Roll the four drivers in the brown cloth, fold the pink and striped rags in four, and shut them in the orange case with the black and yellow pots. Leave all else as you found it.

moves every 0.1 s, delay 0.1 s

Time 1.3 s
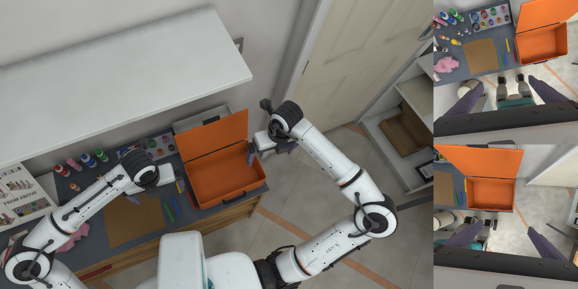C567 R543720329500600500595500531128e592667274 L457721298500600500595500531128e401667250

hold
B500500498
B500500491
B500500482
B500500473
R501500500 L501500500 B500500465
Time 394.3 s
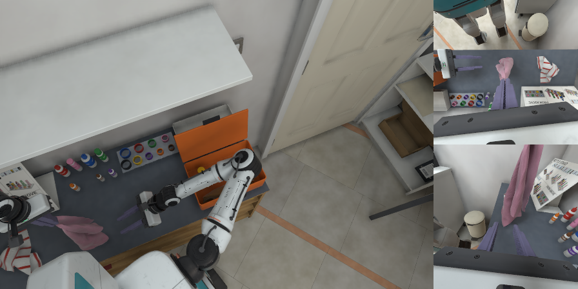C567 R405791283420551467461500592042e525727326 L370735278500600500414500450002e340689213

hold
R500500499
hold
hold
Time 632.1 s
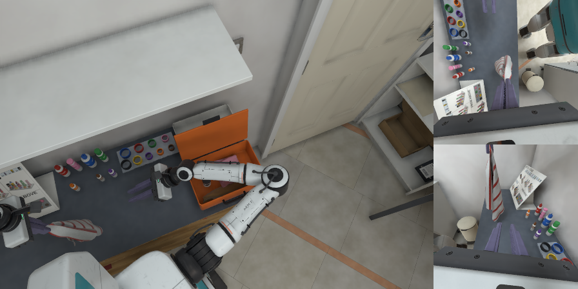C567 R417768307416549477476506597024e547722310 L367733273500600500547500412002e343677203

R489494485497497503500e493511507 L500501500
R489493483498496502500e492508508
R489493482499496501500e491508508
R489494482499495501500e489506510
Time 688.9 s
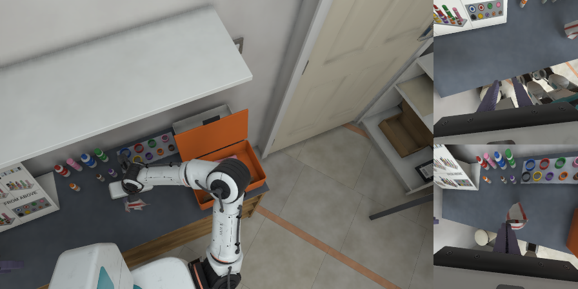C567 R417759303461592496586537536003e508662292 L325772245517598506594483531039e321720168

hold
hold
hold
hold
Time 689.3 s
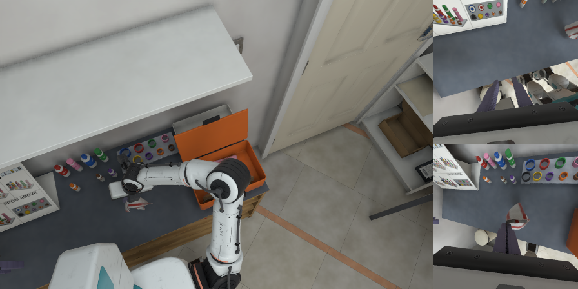C567 R417759303461592496586537536003e508662292 L325772245517598506594483531039e321720168

hold
hold
hold
hold
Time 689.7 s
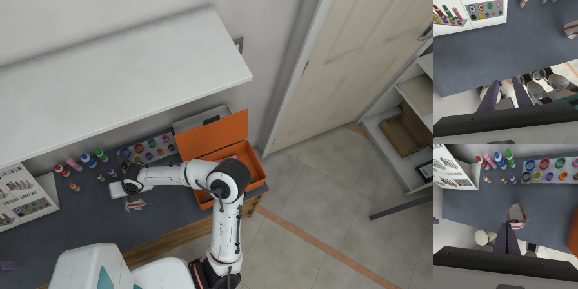C567 R417759303461592496586538536003e508662292 L325772245517598506594483531039e321720168

hold
hold
hold
hold
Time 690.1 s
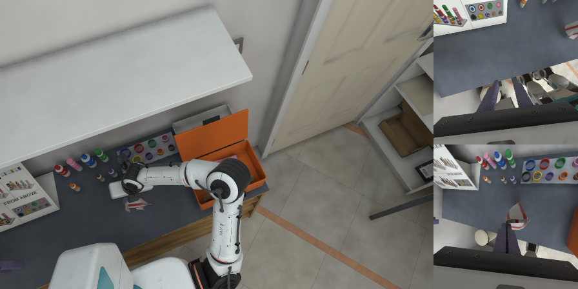C567 R417759303461592496586538536003e508662292 L325772245517598506594483531039e321720168

hold
hold
hold
hold
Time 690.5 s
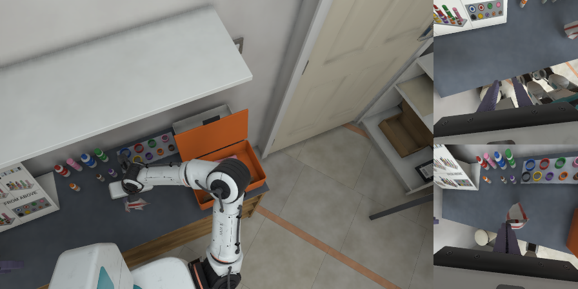C567 R417759303461592496586538536003e508662292 L325772245517598506594483531039e321720168

hold
hold
hold
hold
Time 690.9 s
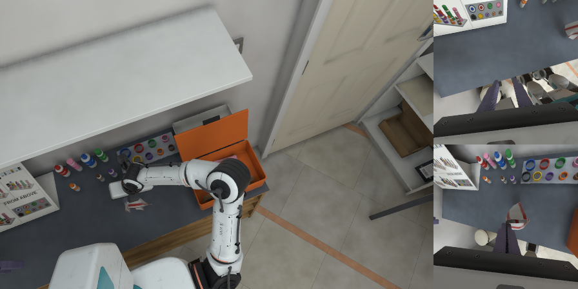C567 R417759303461592496586538536003e508662292 L325772245517598506594483531039e321720168

hold
hold
hold
hold
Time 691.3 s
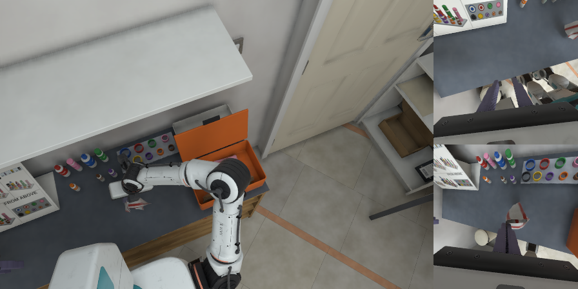C567 R417759303461592496586538536003e508662292 L325772245517598506594483531039e321720168

R505494501e509503501
R509486502500499500500e519506503
R515479503e528509505
R519475503500498500500e533513507
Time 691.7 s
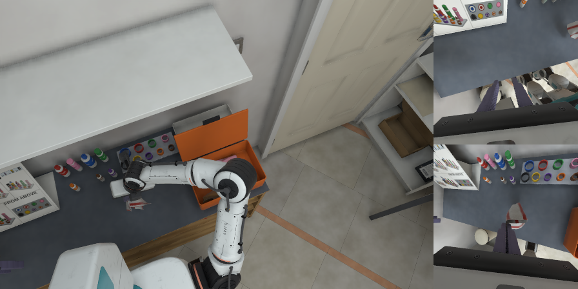C567 R420755303461592496585538536003e512663293 L325772245517598506594482531039e321720168

R521475504e534516507
R522477505500498499500e532519507
R523478505499498500500e532522507
R524479504498499502500e533525507
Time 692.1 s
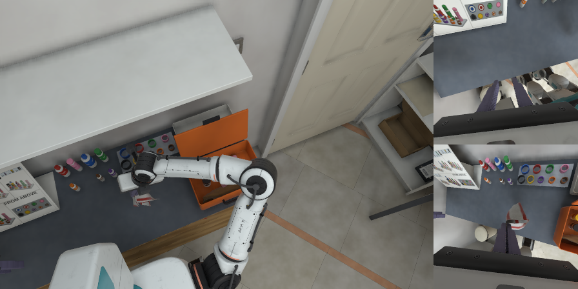C567 R429744305461592495584538539003e527669296 L325772245517598506594482531039e321720168

R526480505498499502500e532524503
R528483505498498502500 L500500500
R527485506498498503500
R527487507498499503500
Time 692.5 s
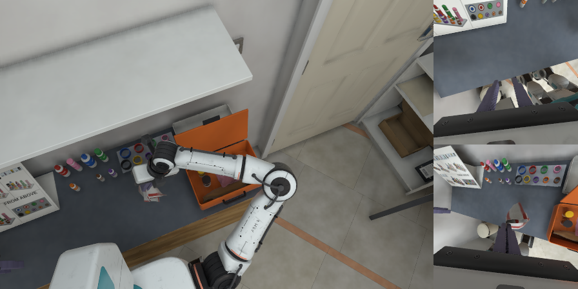C567 R441736308457590491582542539003e541680297 L325772245517598506594482531039e321720168

R528489509498499503500
R529490510499499504500
R529492511499499505500e524519489
R530494512499500504500
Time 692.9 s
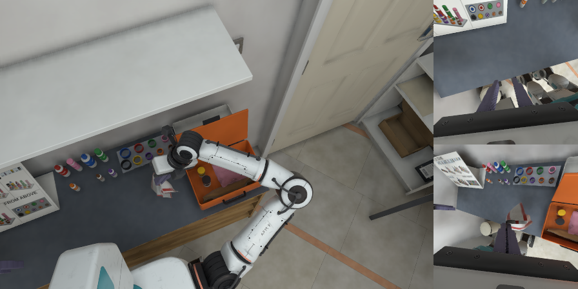C567 R453731312452587489578548539003e552688294 L325772245517598506594482531039e321720168

R529496512499500503500
R529498513500499503500
R529499514500499503500
R529500514500500502500
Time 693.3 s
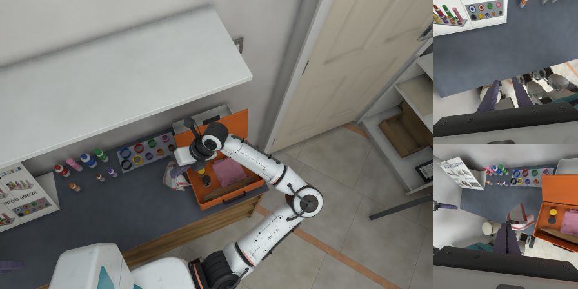C567 R466730318447584487575553539003e561697290 L325772245517598506594482531039e321720168

R529500515500500501500
R529500516501500501500
R529501516501500502500e508510493
R529501516
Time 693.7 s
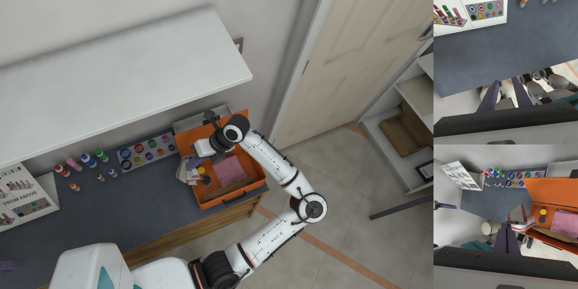C567 R479730325445582488574555539003e566704287 L325772245517598506594482531039e321720168

R529501516500500501500
R528502515501499501500
R528504515
R528506516502500500500
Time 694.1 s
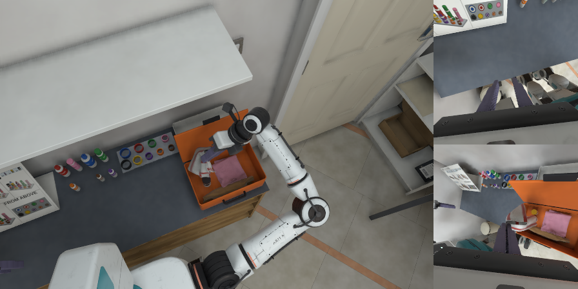C567 R491731332443581488572557540003e568708285 L325772245517598506594483531039e321720168

R528508516
R527510516502500500500
R527512516502500500500
R527513516502501500500
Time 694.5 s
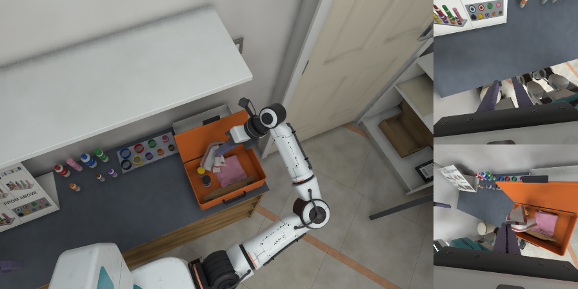C567 R503734339442581490572556542003e569711284 L325772245517598506594482531039e321720168

R527513516502501499500
R527513516502500499500
R526513516502500498500
R526514516502501496500
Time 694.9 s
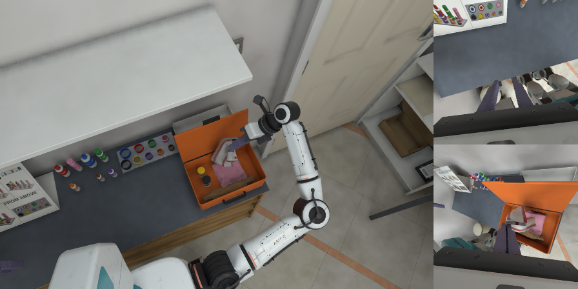C567 R515740346443582492572555542003e570713284 L325772245517598506594482531039e321720168

R526515516502501495500e498496501
R525515515502501496500e497493504
R520512513502501497500
R514508509
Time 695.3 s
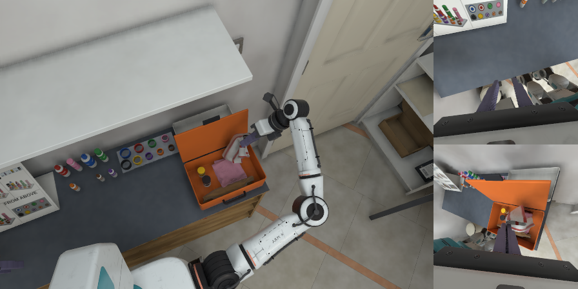C567 R526746353447585495576550543003e569711285 L325772245517598506594483531039e321720168

R507504504501500498500
hold
hold
hold
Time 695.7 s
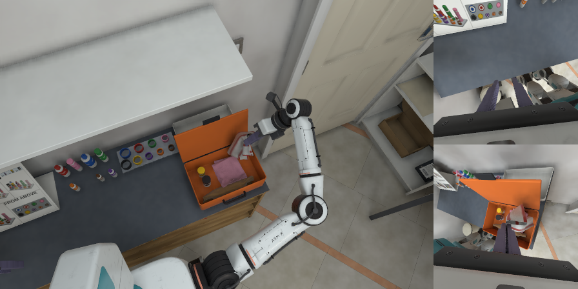C567 R528748355449586496577547543003e568711285 L325772245517598506594483531039e321720168

hold
hold
hold
hold
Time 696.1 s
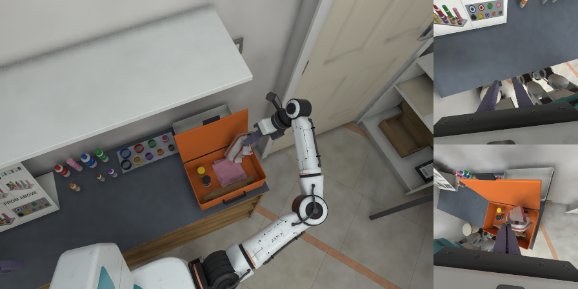C567 R528748355449586496577547543003e568711285 L325772245517598506594483531039e321720168

hold
hold
hold
hold
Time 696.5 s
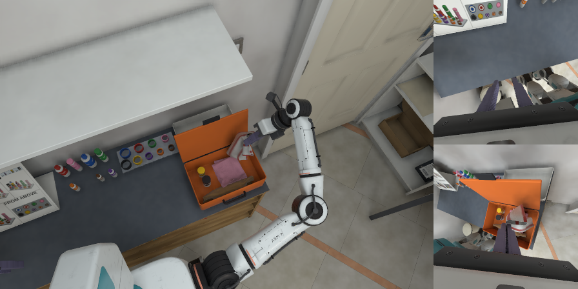C567 R528748355449586496577547543003e568711285 L325772245517598506594483531039e321720168

hold
hold
hold
hold
